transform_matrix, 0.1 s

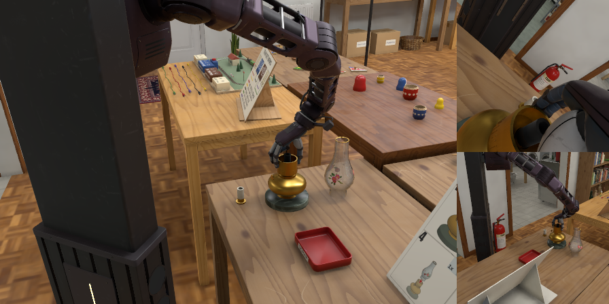R 409 -241 130, 1 1 -100, -59 81 0, 52, tips 13 7 105, 20 73 106, 5 71 105, -8 33 49, -18 33 44. Base. Camera -606 -554 684, 80 40 -44, 42 -91 -5
matrix: -0.809 -0.588 0.005 0.409 -0.588 0.809 0.009 -0.241 -0.010 0.004 -1.000 0.130; gripper: 0.052; thumb: 0.013 0.007 0.105; index: 0.020 0.073 0.106; middle: 0.005 0.071 0.105; ring: -0.008 0.033 0.049; little: -0.018 0.033 0.044
base: 0.000 0.000 0.000

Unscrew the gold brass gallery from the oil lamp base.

matrix: -0.417 -0.909 0.006 0.408 -0.909 0.417 0.004 -0.240 -0.006 -0.004 -1.000 0.129; gripper: 0.037; thumb: 0.013 0.021 0.104; index: 0.019 0.068 0.106; middle: 0.005 0.064 0.105; ring: -0.008 0.034 0.048; little: -0.018 0.034 0.044
